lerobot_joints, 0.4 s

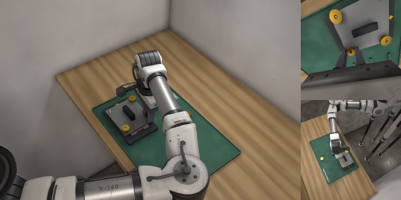R joints 23 90 -88 105 -89 92 -102, 666 247 52, 0 0 -100, -8 100 0, 25. Torso joints 630. Base. Camera 399 -345 819, 29 62 -73, 91 -41 1
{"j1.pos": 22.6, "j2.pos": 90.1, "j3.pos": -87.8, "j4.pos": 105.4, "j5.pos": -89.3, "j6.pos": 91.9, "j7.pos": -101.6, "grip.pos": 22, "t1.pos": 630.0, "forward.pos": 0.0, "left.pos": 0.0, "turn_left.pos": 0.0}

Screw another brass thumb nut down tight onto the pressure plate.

{"j1.pos": 22.6, "j2.pos": 90.2, "j3.pos": -88.0, "j4.pos": 105.5, "j5.pos": -89.4, "j6.pos": 91.8, "j7.pos": -49.6, "grip.pos": 17, "t1.pos": 630.5, "forward.pos": -0.1, "left.pos": -0.1, "turn_left.pos": 0.0}
